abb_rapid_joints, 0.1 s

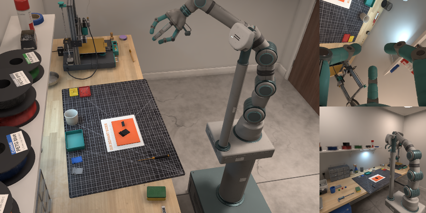R joints -66 -5 5 63 17 73 -24, 247 535 598, 2 73 -69, -2 69 73, 54, tips 0 -37 179, 32 18 179, -32 19 179. Camera -1205 845 1379, 74 -18 -64, -20 -98 4
MoveAbsJ [-65.7,-5.0,5.3,62.9,16.9,73.2,-23.5], vmax, fine, tool0;
g_MoveTo 54.2;
Set_thumb [0.0,-36.8,178.9];
Set_index [32.1,18.2,179.1];
Set_middle [-32.0,18.6,179.1];

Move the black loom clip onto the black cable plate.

MoveAbsJ [-65.7,-1.1,7.1,62.6,16.1,72.4,-29.5], vmax, fine, tool0;
g_MoveTo 54.4;
Set_thumb [0.0,-36.7,178.9];
Set_index [31.7,19.0,179.0];
Set_middle [-31.8,18.1,179.0];
